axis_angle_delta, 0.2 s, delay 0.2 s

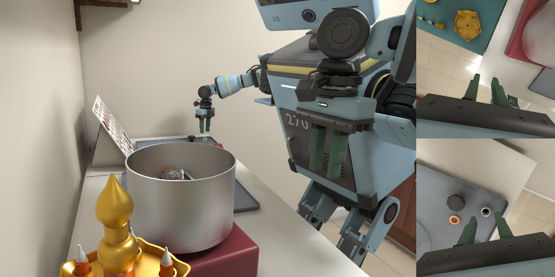R 85 -767 847, 1 0 -100, -90 -43 -1, 39. L 389 313 1080, 1 0 -100, 2 -100 0, 27. Base. Camera 770 636 1261, -43 -86 -28, -90 44 2

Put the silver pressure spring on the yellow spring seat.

right position: 0.0 0.1 -3.7
left position: 0.0 0.0 0.0
base: 0.0 0.0 0.0
